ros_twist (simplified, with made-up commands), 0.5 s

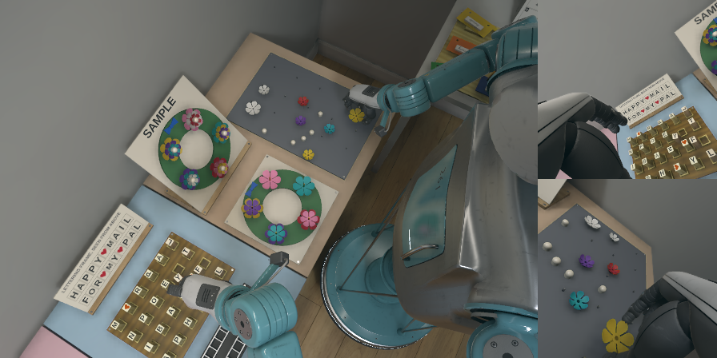R 277 -311 65, 0 0 -100, 84 -54 0, 25, tips 15 19 124, 15 74 125, 7 43 71. L 473 250 303, 0 0 -100, -100 0 0, 96, tips 15 12 123, 21 -106 124, 4 -106 125. Base. Camera 344 286 1092, 11 -33 -94, -97 -25 -2

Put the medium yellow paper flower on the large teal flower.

right_twist: {linear: {x: 0.076, y: 0.179, z: 0.000}, angular: {x: 0.00, y: 0.00, z: 0.69}}
right_gripper: {position: 0.021}
right_thumb: {thumb_x: 0.000, thumb_y: 0.003, thumb_z: 0.000}
right_index: {index_x: 0.000, index_y: 0.000, index_z: 0.000}
right_middle: {middle_x: 0.000, middle_y: 0.000, middle_z: 0.000}
left_twist: {linear: {x: 0.000, y: 0.000, z: 0.000}, angular: {x: 0.00, y: 0.00, z: 0.00}}
left_gripper: {position: 0.096}
left_thumb: {thumb_x: 0.000, thumb_y: 0.000, thumb_z: 0.000}
left_index: {index_x: 0.000, index_y: 0.000, index_z: 0.000}
left_middle: {middle_x: 0.000, middle_y: 0.000, middle_z: 0.000}
cmd_vel: {linear: {x: 0.000, y: 0.000}, angular: {z: 0.000}}
